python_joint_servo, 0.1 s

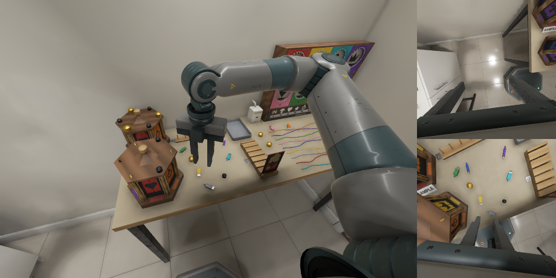R joints 100 31 -85 127 -77 92 -52, 443 -90 145, 0 1 -100, -52 -85 0, 36. L joints -7 118 19 101 119 -94 18, 458 536 295, 0 0 -100, 0 -100 0, 128. Torso joints 595. Base. Head -16 42. Camera 135 -21 527, 71 -21 -67, -27 -96 0
right.servo_j([1.753, 0.538, -1.487, 2.215, -1.342, 1.609, -0.901])
right.gripper.move(0.036)
left.servo_j([-0.126, 2.060, 0.329, 1.756, 2.083, -1.644, 0.319])
left.gripper.move(0.128)
torso.move(0.595)
base.move(0.000, 0.000, 0.000)
head.move(-0.279, 0.733)

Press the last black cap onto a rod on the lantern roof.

right.servo_j([1.677, 0.680, -1.536, 2.273, -1.440, 1.597, -1.125])
left.servo_j([-0.126, 2.062, 0.330, 1.754, 2.085, -1.646, 0.318])
torso.move(0.594)
